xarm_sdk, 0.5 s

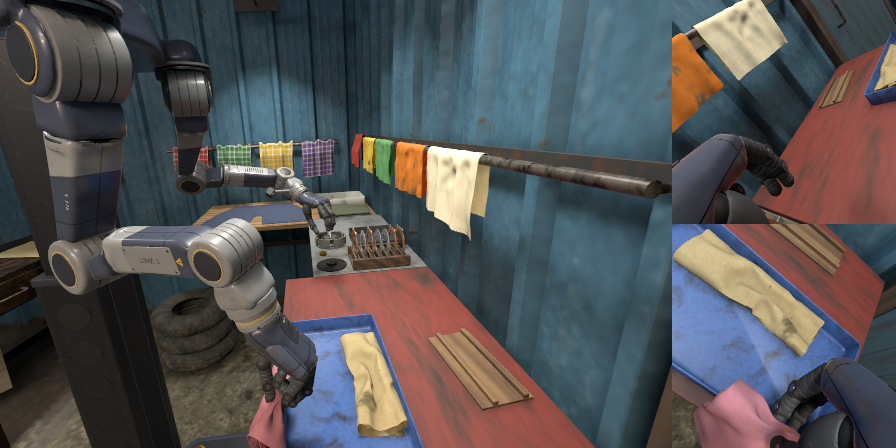R 292 -297 916, -35 -1 -94, 94 0 -35, 1, tips 12 41 123, 24 55 124, 5 58 125, -10 43 56, -22 42 51. L 402 318 972, 27 -27 -93, -66 65 -38, 45, tips 15 -17 124, 24 -77 125, 6 -77 125, -10 -40 66, -21 -39 60. Base. Camera 359 -689 1290, 8 95 -29, 99 -10 -5
right.set_servo_cartesian([291.7, -296.6, 916.4, -159.6, 0.6, 90.2])
right.set_gripper_position(9)
right.move_thumb(12.4, 40.5, 122.7)
right.move_index(24.1, 55.2, 124.4)
right.move_middle(5.1, 57.9, 125.0)
right.move_ring(-9.9, 42.8, 56.0)
right.move_little(-22.2, 41.8, 50.6)
left.set_servo_cartesian([402.5, 318.0, 971.6, -157.8, -0.2, -134.8])
left.set_gripper_position(397)
left.move_thumb(14.9, -17.0, 124.0)
left.move_index(23.5, -76.7, 125.2)
left.move_middle(6.5, -76.8, 125.3)
left.move_ring(-9.7, -40.3, 66.0)
left.move_little(-21.0, -39.4, 59.7)
base.move(0.0, 0.0, 0.0)

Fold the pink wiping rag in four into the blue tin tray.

right.set_servo_cartesian([336.9, -296.3, 907.1, -159.8, 0.6, 90.1])
right.set_gripper_position(0)
right.move_thumb(18.3, 64.5, 111.7)
right.move_index(21.4, 44.0, 119.7)
right.move_middle(5.0, 44.8, 118.8)
right.move_ring(-10.1, 42.2, 56.2)
right.move_little(-21.9, 41.8, 50.5)
left.set_servo_cartesian([402.6, 318.0, 971.5, -157.8, -0.2, -134.8])
left.move_thumb(15.1, -17.5, 124.1)
left.move_index(23.5, -76.8, 125.1)
left.move_middle(6.5, -76.8, 125.2)
left.move_ring(-9.7, -40.3, 65.6)
left.move_little(-21.2, -39.4, 59.4)
